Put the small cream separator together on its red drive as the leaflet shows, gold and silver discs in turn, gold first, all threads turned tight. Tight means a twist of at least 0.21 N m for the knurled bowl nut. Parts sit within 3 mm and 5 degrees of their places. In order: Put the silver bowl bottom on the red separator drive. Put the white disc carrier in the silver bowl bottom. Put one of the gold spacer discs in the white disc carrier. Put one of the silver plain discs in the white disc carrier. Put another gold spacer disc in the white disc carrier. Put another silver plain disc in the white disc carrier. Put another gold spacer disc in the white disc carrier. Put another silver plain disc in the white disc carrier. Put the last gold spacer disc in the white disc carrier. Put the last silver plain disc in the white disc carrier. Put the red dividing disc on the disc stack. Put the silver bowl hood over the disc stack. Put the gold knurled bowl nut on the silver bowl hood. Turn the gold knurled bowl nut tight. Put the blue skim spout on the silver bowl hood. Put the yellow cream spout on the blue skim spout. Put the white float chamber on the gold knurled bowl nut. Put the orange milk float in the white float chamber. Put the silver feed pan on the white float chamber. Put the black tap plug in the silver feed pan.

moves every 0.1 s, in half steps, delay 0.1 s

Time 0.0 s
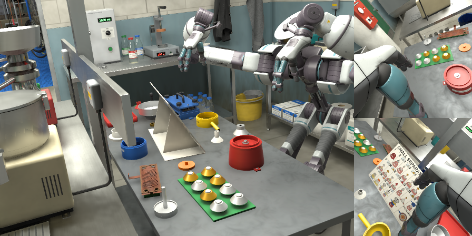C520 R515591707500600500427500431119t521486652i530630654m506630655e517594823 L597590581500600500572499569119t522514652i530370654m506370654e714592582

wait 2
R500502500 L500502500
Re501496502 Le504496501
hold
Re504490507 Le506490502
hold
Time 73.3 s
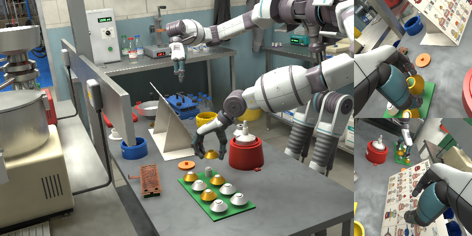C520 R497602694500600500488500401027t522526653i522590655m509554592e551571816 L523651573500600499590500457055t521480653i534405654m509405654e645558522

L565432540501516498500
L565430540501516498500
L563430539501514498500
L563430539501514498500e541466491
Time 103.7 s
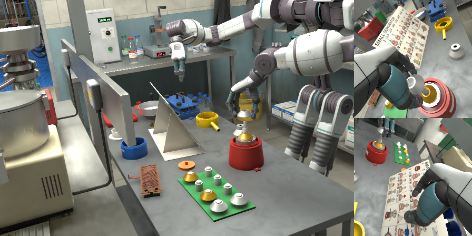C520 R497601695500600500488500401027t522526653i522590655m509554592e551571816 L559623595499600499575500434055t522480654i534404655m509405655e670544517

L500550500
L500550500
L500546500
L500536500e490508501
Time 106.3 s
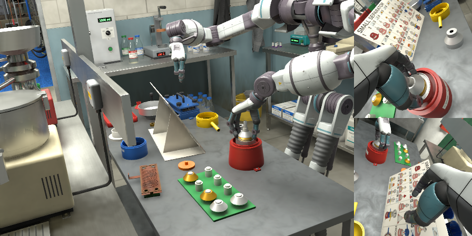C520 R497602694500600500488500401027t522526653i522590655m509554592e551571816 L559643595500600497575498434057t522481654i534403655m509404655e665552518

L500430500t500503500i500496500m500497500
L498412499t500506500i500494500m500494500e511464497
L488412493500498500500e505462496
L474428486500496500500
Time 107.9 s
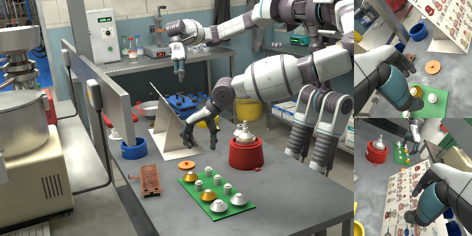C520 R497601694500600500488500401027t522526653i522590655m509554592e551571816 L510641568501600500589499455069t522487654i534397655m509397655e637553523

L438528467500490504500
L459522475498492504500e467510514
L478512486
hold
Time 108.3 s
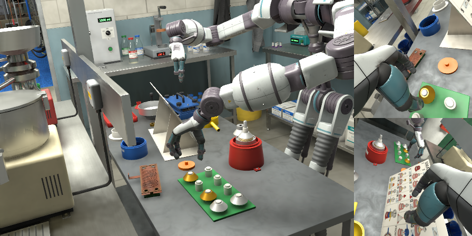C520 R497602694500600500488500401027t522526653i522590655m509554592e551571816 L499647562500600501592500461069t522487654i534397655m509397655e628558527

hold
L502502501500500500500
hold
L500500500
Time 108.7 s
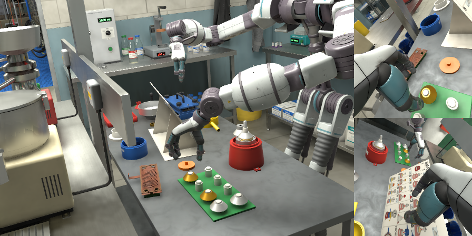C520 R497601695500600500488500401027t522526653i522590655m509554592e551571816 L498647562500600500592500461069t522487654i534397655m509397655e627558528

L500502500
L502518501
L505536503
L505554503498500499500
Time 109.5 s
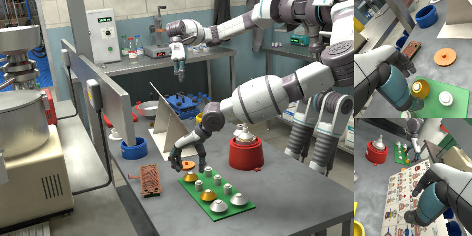C520 R497602694500600500488500401027t522526653i522590655m509554592e551571816 L500662563500600500592499461069t522487654i534397655m509397655e625564530

L500538500
L500528500
L500522500
L500512500
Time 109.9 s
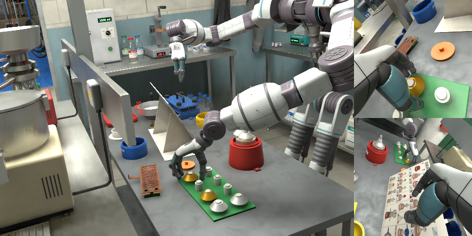C520 R497601694500600500488500401027t522526653i522590655m509554592e551571816 L500669563500600500592500461069t522487654i534397655m509397655e624568532

hold
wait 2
Lt500495500i500503500m500504500
Lt500494500i500507500m500505500
Li500510500m500506500
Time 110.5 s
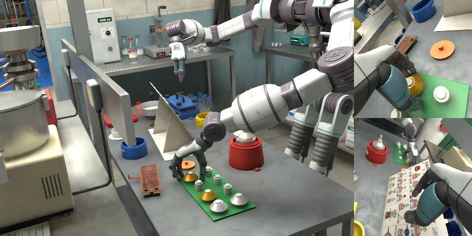C520 R497601695500600500488500401027t522526653i522590655m509554592e551571816 L500670563500600500592500461068t522486654i534398655m509398655e624569532

Lt500496500i500505500m500506500
Lt500496500i500504500m500505500
Lt500501500i499501500
Lt500499499i499503499m500501499
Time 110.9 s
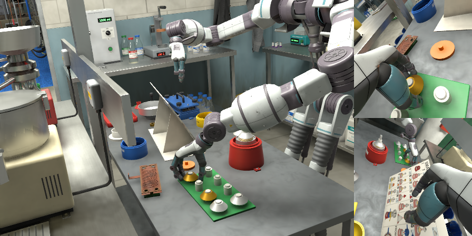C520 R497601695500600500488500401027t522526653i522590655m509554592e551571816 L500670563500600500592500461055t522481654i534405655m509405655e624569532

hold
Lt500496499i500503499m500502499
Li500503500
hold
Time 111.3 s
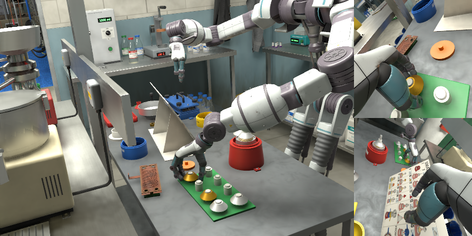C520 R497601695500600500488500401027t522526653i522590655m509554592e551571816 L500670563500600500592500461055t522481653i534406654m509405654e624569532

hold
L500478500
L500454500e507472488
L505434503e514460483
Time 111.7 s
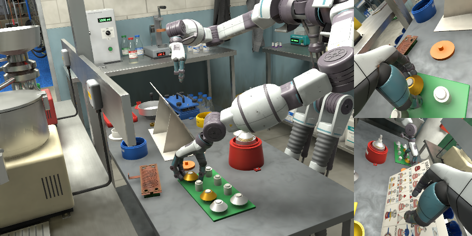C520 R497602694500600500488500401027t522526653i522590655m509554592e551571816 L500669563500600500592500461054t522481653i534407655m509405654e624569532

L518430510500502500500e522460480
L540432522500508500500e538462475
L562436533500512500500e552464471
L574440540501514498500e559468471
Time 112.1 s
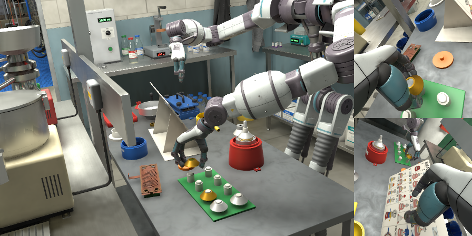C520 R497601695500600500488500401027t522526653i522590655m509554592e551571816 L503655565499600499591500459054t522481653i534407655m509406654e629560527

L579442543501512498500e560470473
L578440545501512498500e561468476
L578440545501514498500e559470480
L578442545501514498500e557472483
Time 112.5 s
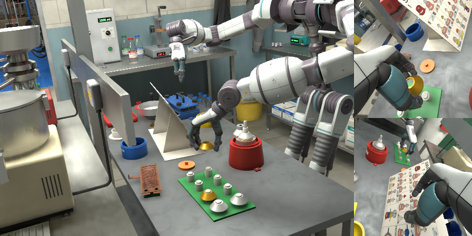C520 R497601694500600500488500401027t522526653i522590655m509554592e551571816 L519642573499600499587500451054t522481653i534407655m509406654e642553522

L578442545501514498500e556472485
L576440544501514498500e555472487
L576442544502514496500e554474488
L578442545502512496500e555476491
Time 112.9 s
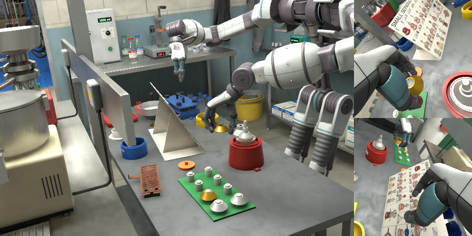C520 R497601695500600500488500401027t522526653i522590655m509554592e551571816 L535629583499600498582500443054t522481653i534407655m509406654e655547518

L576444544501512498500e554478493
L577462542501512498500e550484495
L572484539501512498500e543492496
L552514530
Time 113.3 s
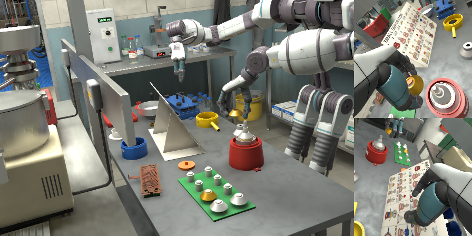C520 R497602695500600500488500401027t522526653i522590655m509554592e551571816 L552619592499600499577500436054t522481653i534407655m509406654e666543517

L529540518
L511550506
L502550501
L500550500
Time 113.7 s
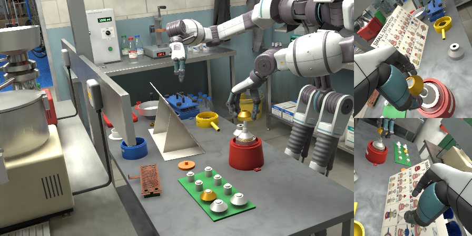C520 R497601695500600500488500401027t522526653i522590655m509554592e551571816 L559624596499600499575500434054t522481653i534407655m509406654e670545517

L500550500
L502544501
L500536500
L500522500
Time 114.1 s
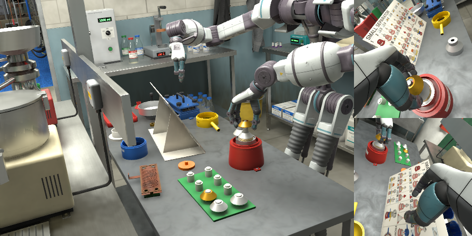C520 R497601695500600500488500401027t522526653i522590655m509554592e551571816 L559635596500600499575500434054t522481653i534407655m509406654e668549517

hold
L500500500
hold
L500500500502500501500
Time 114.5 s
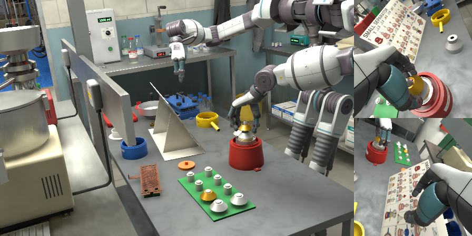C520 R497601695500600500488500401027t522526653i522590655m509554592e551571816 L559637596500600499575500434054t522481653i534407655m509406654e668550517

L501502498506500501500
L499504497510500503500e509494500
L499510497
L498514499
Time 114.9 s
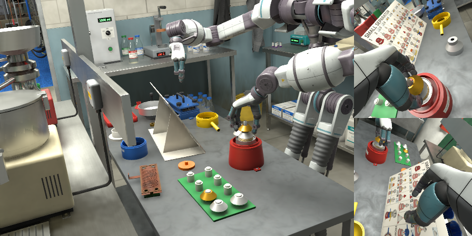C520 R497601694500600500488500401027t522526653i522590655m509554592e551571816 L559638596498600504575504434054t522481653i534407655m509406654e669550517

L502520501
L500518500
L500520500
L500520500
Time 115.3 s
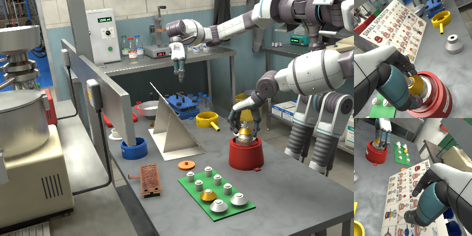C520 R497601695500600500488500401027t522526653i522590655m509554592e551571816 L559642596498600504575504434054t522481653i534407655m509406654e668551518

L500512500
L500504500
hold
hold
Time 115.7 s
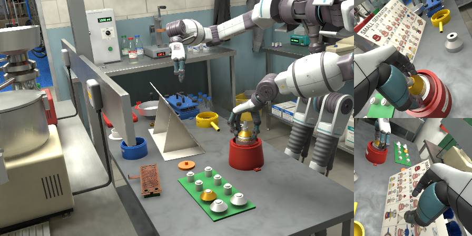C520 R497601694500600500488500401027t522526653i522590655m509554592e551571816 L559644596498600504575504434054t522481653i534407655m509406654e668552518

Lt500499500i500501500m500501500
Lt501500500i500499500m500501500
Lt500501500m500499500
L500496500i500499500
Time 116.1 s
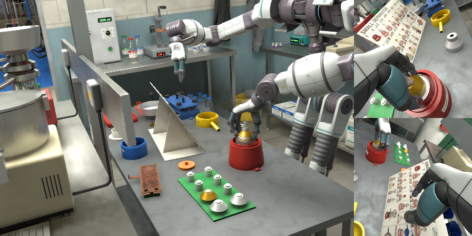C520 R497601695500600500488500401027t522526653i522590655m509554592e551571816 L559644596498600504575504434055t522482653i534406655m509405654e668552518

L500476500t500501500i500499500m500498500
L500452500t500502500i500498500m500498500
L500428500t500505500i500495500m500495500
L499414497t500505500i500492500m500494500
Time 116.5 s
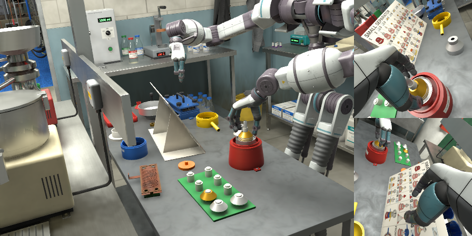C520 R497601694500600500488500401027t522526653i522590655m509554592e551571816 L559637596498600504575504434059t522483653i534405655m509403654e669550517

L497414485500498500500t500503500e518466496
L490430467500496500500e521468495
L483472439501494498500e517482498
L476512414501490498500
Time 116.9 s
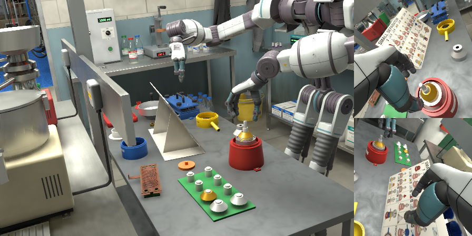C520 R497601695500600500488500401027t522526653i522590655m509554592e551571816 L558621591497600503576504435069t522487653i534397655m509398654e673544517

L474534402498488499500
L472536401498488499500
L474536402498488499500
L473536403498488499500
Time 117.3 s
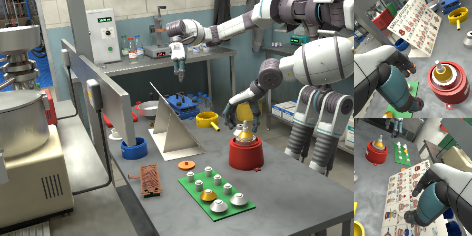C520 R497601694500600500488500401027t522526653i522590655m509554592e551571816 L552628571499600503581503442069t522487653i534397655m509398654e676544517

L473534403497488501500
L473534403497488501500e488504500
L474536402498488499500e484504500
L474534402498488499500e481508501
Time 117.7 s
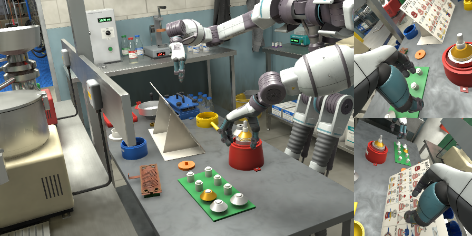C520 R497601695500600500488500401027t522526653i522590655m509554592e551571816 L547635551499600503586502449069t522487653i534397655m509398654e675546517

L474536402496488498500
L473534403496488500500
L475534407497488501500
L477532412497490501500
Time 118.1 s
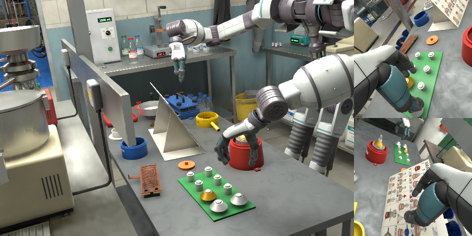C520 R497601695500600500488500401027t522526653i522590655m509554592e551571816 L541642530500600501590501456069t522487653i534397655m509398654e670549517

L483524431497492501500
L487516452498494499500
L494508478
L497502494
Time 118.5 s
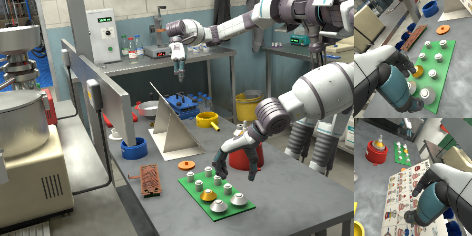C520 R497601694500600500488500401027t522526653i522590655m509554592e551571816 L538647517500600501592500461069t522487653i534397655m509398654e665552518

L500500500497500501500
hold
hold
L504524502e496502500
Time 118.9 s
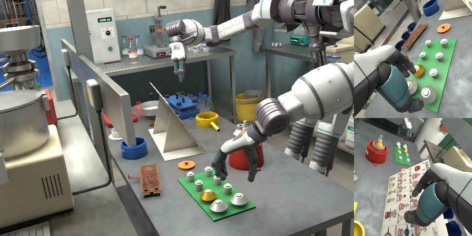C520 R497601695500600500488500401027t522526653i522590655m509554592e551571816 L538647517500600500592500461069t522487653i534397655m509398654e665553518

L505550503e492512502
L507570504e486524504
L504570502498500499500
L502566501
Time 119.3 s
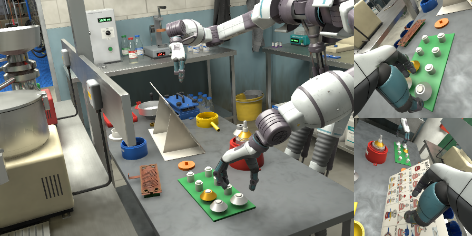C520 R497601695500600500488500401027t522526653i522590655m509554592e551571816 L539658517500600500592500461069t522487653i534397655m509398654e663555518

L500556500
L500542500
L500530500
L501516498
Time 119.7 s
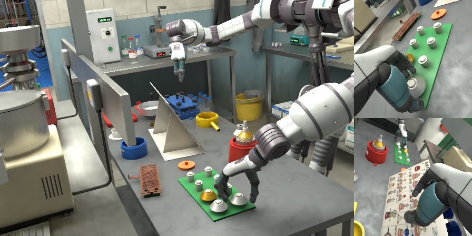C520 R497601694500600500488500401027t522526653i522590655m509554592e551571816 L539669517501600500592499461069t522487653i534397655m509398654e660561520

hold
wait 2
Lt500494500i500503500m500503500
Lt500493500i500507500m500505500
Li500505500m500505500
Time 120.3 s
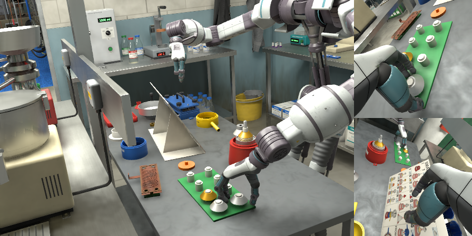C520 R497601695500600500488500401027t522526653i522590655m509554592e551571816 L539670517500600499592499461067t522486653i534398655m509398654e659562520

Lt500496500i500505500m500505500
Lt500497500i500505500m500505500
Lt500497500
Lt500498500i500501500m500501500
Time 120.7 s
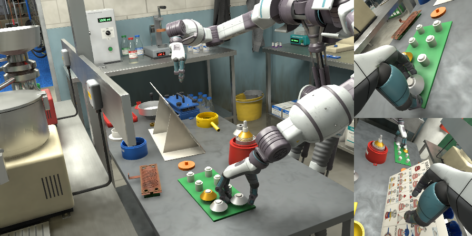C520 R497601695500600500488500401027t522526653i522590655m509554592e551571816 L539670517500600499592499461055t522480653i534404655m509405655e659562520

Lm500499500
L502502501
Lt500496500i499502500m500502500
hold
L500500500
hold
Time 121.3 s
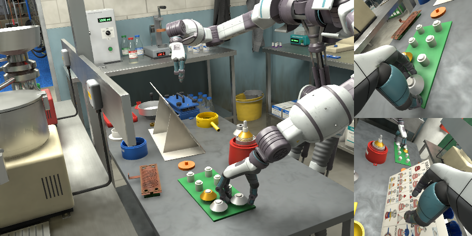C520 R497601695500600500488500401027t522526653i522590655m509554592e551571816 L539670517500600499592499461055t521480653i533404655m509405655e659562520

L500488500
L500468500
L501446503e515468492
L501432510e521460491
L508430532500504500500e525462491
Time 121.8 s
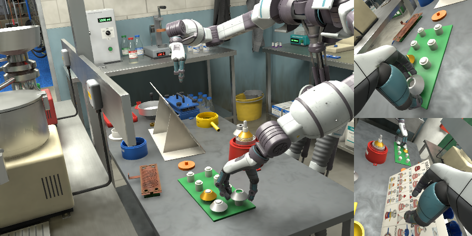C520 R497601694500600500488500401027t522526653i522590655m509554592e551571816 L539664517500600499592499461055t521480653i533405655m509405655e661559519

L515438560500508500500e532468492
L520444581502512501500e531472494
L523448588503512499500e530472496
L522448589501512498500
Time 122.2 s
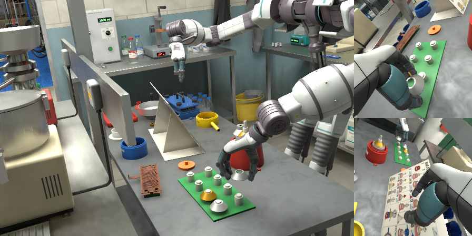C520 R497601695500600500488500401027t522526653i522590655m509554592e551571816 L542651528500600499590500457055t521480653i533405655m509405655e668552518

L522448589500512500500
L523450592503512499500
L524448590503510499500
L522448589501510498500
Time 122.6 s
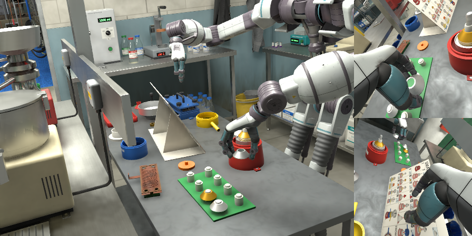C520 R497602695500600500488500401027t522526653i522590655m509554592e551571816 L547640547500600499586500449055t521480653i533405655m509405655e673547517

L522450589500512500500
L522448589502512501500e504482497
L522448589503512499500
L522448589501512498500
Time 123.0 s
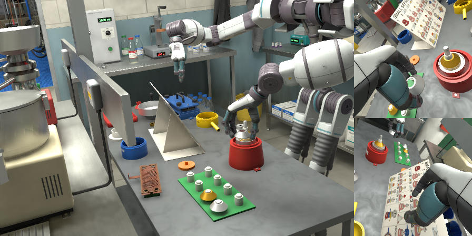C520 R497601694500600500488500401027t522526653i522590655m509554592e551571816 L551629566499600499582500443055t521480653i533405655m509405655e675544517

L522446589501512498500
L522460589503510499500
L521478587503510499500
L517504569
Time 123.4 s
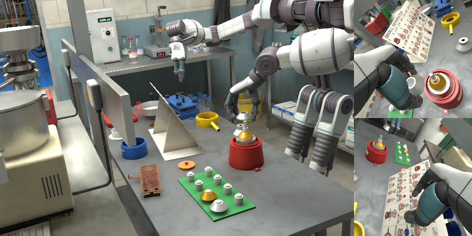C520 R497601695500600500488500401027t522526653i522590655m509554592e551571816 L556618585500600499577500436055t521480653i533405655m509405655e674542516

L512532545500504500500e481508501
L505548523e483510502
L501548507
L500550500
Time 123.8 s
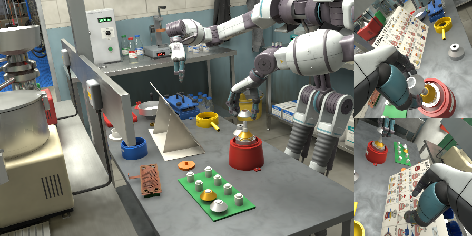C520 R497601695500600500488500401027t522526653i522590655m509554592e551571816 L559623595499600499575500434055t521480653i533405655m509405655e670543517

L501552498
L502548501
L500542500
L500530500
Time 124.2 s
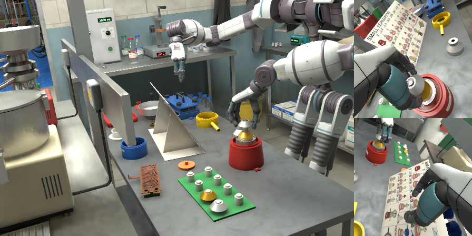C520 R497601694500600500488500401027t522526653i522590655m509554592e551571816 L559633595500600499575500434055t521480653i533405655m509405655e668547517

hold
hold
hold
L500502500
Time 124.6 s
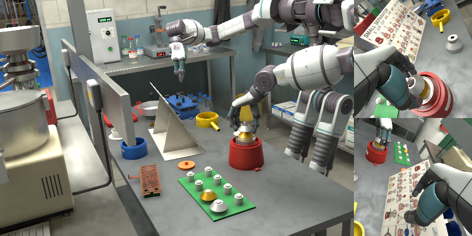C520 R497601694500600500488500401027t522526653i522590655m509554592e551571816 L559637595499600499575500434055t521480653i533405655m509405655e667549517

L497504501
L497508501
L500512500
L501516498
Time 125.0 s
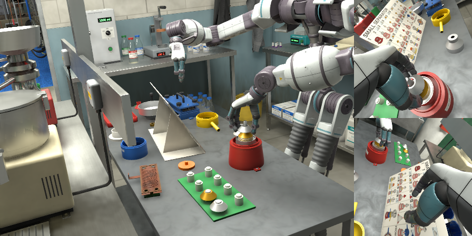C520 R497601695500600500488500401027t522526653i522590655m509554592e551571816 L559638596500600499575500434055t521480653i533405655m509405655e667549517

L500516500
L500518500
L500518500
hold
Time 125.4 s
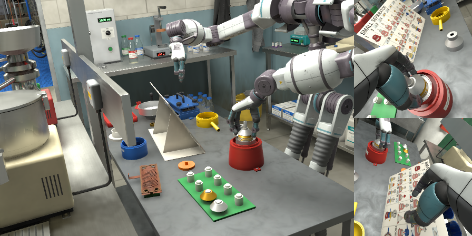C520 R497601694500600500488500401027t522526653i522590655m509554592e551571816 L559642595500600499575500434055t521480653i533405655m509405655e666551518

hold
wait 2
Lt501498500i500501500
Lt500499500m500501500
Lt500501500i500499500m500499500
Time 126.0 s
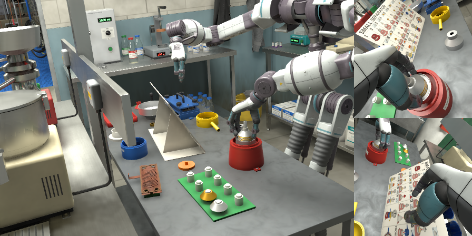C520 R497601695500600500488500401027t522526653i522590655m509554592e551571816 L559643595499600499575500434055t522480653i533404655m509405655e666551518

L500496500
L500478500t500501500i500499500m500498500
L500454500t500501500i500498500e506476497
L500428500t500503500i500497500m500497500e509468496
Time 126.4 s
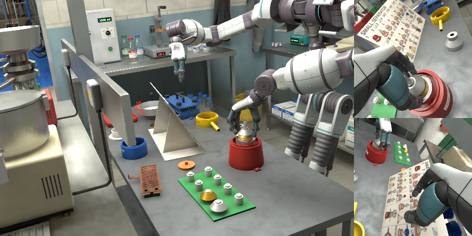C520 R497601694500600500488500401027t522526653i522590655m509554592e551571816 L559640595499600499575500434057t522481653i533403655m509403655e667551518

L499414497t500506500i500494500m500493500e514466496
L490420485500498500500t500505500m500494500
L477436467500496500500t500503500
L463480443501492498500
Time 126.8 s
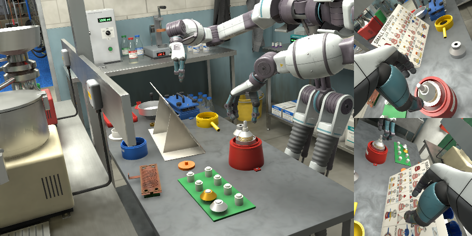C520 R497601695500600500488500401027t522526653i522590655m509554592e551571816 L557623593499600499575500434068t521486653i534398655m509397655e669544517

L448514424501490498500
L443534417501488498500
L442536414500488500500e477506501
L444534415499488502500e474506502
